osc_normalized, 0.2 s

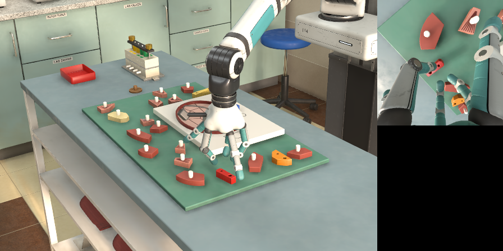R 729 289 910, 0 -6 -100, -100 -5 0, 35, tips 0 -26 146, 110 -35 132, 15 20 146, -15 21 146, -113 -37 129. Base. Camera 1436 1347 1586, -45 -79 -42, -86 52 -4

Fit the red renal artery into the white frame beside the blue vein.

[0.015, 0.010, -0.065, -0.006, 0.004, 0.023, 0.56, 0.000, 0.000, 0.000, 0.000, 0.000, 0.000, 0.000, 0.000, 0.000, 0.000, 0.000, 0.000, 0.000, 0.000, 0.000, 0.000, 0.000, 0.000]
